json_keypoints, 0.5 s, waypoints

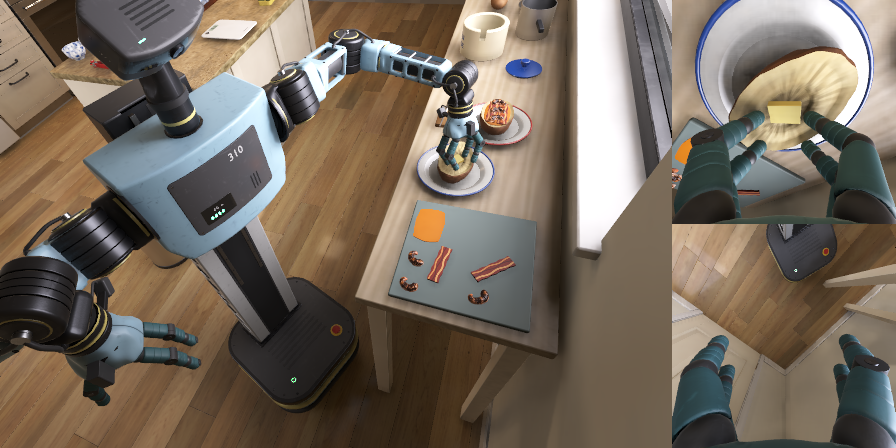R 275 -298 268, 0 0 -100, 48 88 0, 112, tips 19 -66 131, 19 66 131, -19 66 131, -19 -66 131. L 337 541 65, 20 -9 -97, 41 91 0, 40, tips 19 28 131, 19 -28 131, -19 -28 131, -19 28 131. Base. Camera 647 -202 788, -48 40 -78, 75 65 -12
{"right": {"points": [275.6, -298.0, 388.2, 243.9, -356.1, 268.4, 306.9, -240.5, 268.0], "thumb": [18.6, -65.9, 131.1], "index": [18.6, 65.7, 131.2], "middle": [-18.6, 65.7, 131.2], "ring": [-18.6, -65.7, 131.2]}, "left": {"points": [313.1, 552.6, 182.3, 349.6, 568.7, 65.3, 325.1, 514.2, 65.4], "thumb": [18.6, 27.9, 130.9], "index": [18.6, -28.0, 131.2], "middle": [-18.6, -27.9, 130.9], "ring": [-18.6, 27.8, 131.0]}, "base": [0.0, 0.0, 0.000]}

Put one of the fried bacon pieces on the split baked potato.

{"right": {"points": [275.9, -298.8, 388.2, 244.1, -356.5, 268.1, 306.5, -240.5, 268.2], "thumb": [18.6, -65.8, 131.2]}, "left": {"points": [320.3, 527.1, 227.6, 365.1, 556.9, 110.2, 317.1, 474.3, 109.7], "thumb": [18.6, 45.9, 131.0], "index": [18.6, -46.0, 131.2], "middle": [-18.6, -45.9, 130.9], "ring": [-18.6, 45.8, 131.0]}, "base": [-0.1, -0.1, 0.000]}
